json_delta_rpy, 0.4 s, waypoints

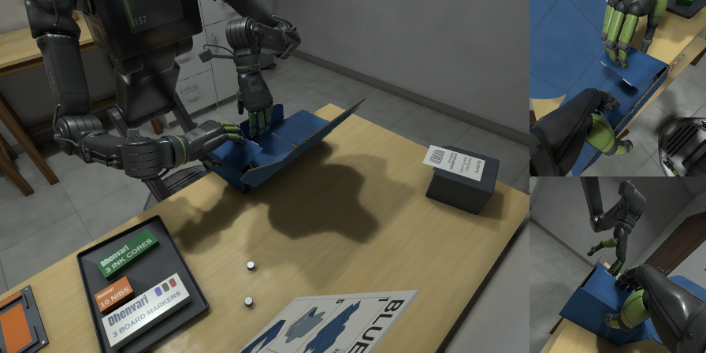R 468 -87 866, -1 53 -85, -5 85 53, 57, tips 15 11 124, 21 83 125, 4 83 126, -12 83 121, -27 86 109. L 397 43 852, -31 2 -95, -92 27 30, 69, tips 15 -5 124, 21 -88 126, 4 -88 125, -13 -89 121, -27 -88 110. Base. Camera 965 -392 1327, -55 47 -70, 68 73 -5

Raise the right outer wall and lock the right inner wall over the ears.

{"right": {"position": {"x": -0.4, "y": -1.1, "z": -3.2}, "rotation": {"roll": -0.6, "pitch": 0.2, "yaw": -0.2}, "grip": 0.58, "thumb": {"thumb_x": 0.1, "thumb_y": 0.0, "thumb_z": 0.0}, "index": {"index_x": 0.0, "index_y": 0.3, "index_z": 0.0}, "middle": {"middle_x": 0.1, "middle_y": -3.3, "middle_z": -0.9}, "ring": {"ring_x": -0.1, "ring_y": 0.2, "ring_z": 0.0}, "little": {"little_x": 0.0, "little_y": -0.1, "little_z": -0.3}}, "left": {"position": {"x": 1.6, "y": 2.2, "z": 2.0}, "rotation": {"roll": -0.3, "pitch": -0.3, "yaw": 0.5}, "thumb": {"thumb_x": 0.1, "thumb_y": -0.1, "thumb_z": 0.0}, "index": {"index_x": -0.2, "index_y": -0.2, "index_z": -0.1}, "middle": {"middle_x": 0.0, "middle_y": -0.2, "middle_z": 0.0}, "ring": {"ring_x": 0.1, "ring_y": 0.2, "ring_z": 0.2}, "little": {"little_x": -0.9, "little_y": -3.4, "little_z": -1.2}}}
